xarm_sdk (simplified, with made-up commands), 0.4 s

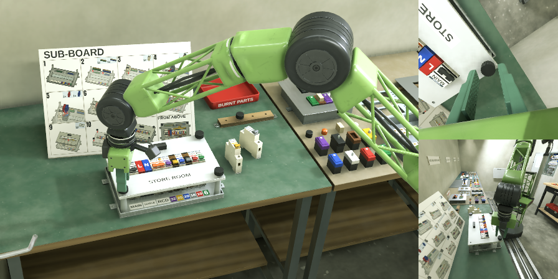R 943 305 99, 1 0 -100, -49 87 0, 32. Base. Camera 176 1213 1165, 40 -68 -61, -84 -54 5
arm.set_servo_cartesian([942.8, 304.5, 99.5, -179.8, 0.3, -150.7])
arm.set_gripper_position(264)
base.move(0.0, 0.0, 0.0)

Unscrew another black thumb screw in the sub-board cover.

arm.set_servo_cartesian([943.4, 305.2, 87.6, -179.8, 0.3, -151.2])
base.move(0.1, 0.0, 0.0)
